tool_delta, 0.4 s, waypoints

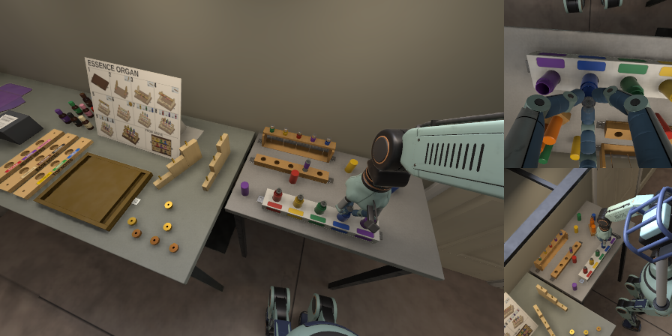R 276 495 221, 6 100 2, -70 3 71, 12, tips 0 -13 146, 13 7 146, -13 7 145. Base. Camera 592, 0 81 59, 100 0 0

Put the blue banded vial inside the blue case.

R501501512500500500488t500510495i487492493m512493493 B500500500
